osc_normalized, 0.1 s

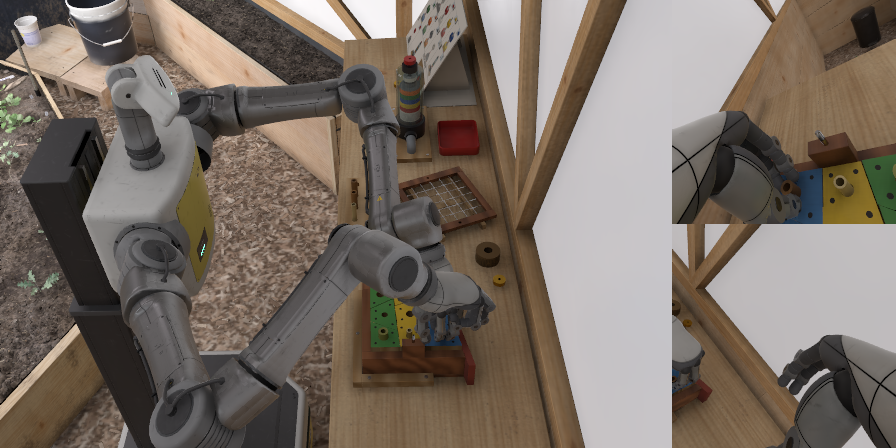R 612 -384 342, 0 0 -100, 94 34 0, 66, tips 12 10 134, 25 92 135, 7 92 135, -11 43 71. L 617 -199 99, 3 -5 -100, -43 90 -6, 12, tips 16 -35 134, 26 -63 136, 7 -63 136, -11 -45 65. Base. Camera 517 -1117 1268, -7 73 -69, 100 3 -7

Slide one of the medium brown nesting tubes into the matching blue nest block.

[0.000, 0.000, 0.000, 0.000, 0.000, 0.000, -0.27, 0.000, 0.000, 0.000, 0.000, 0.000, 0.000, 0.000, 0.000, 0.000, 0.000, 0.000, 0.000, 0.002, 0.013, 0.059, 0.002, 0.002, -0.014, 0.68, -0.002, 0.022, 0.001, 0.000, -0.014, 0.000, 0.000, -0.019, -0.001, 0.000, 0.000, 0.000, 0.000, 0.000, 0.000]
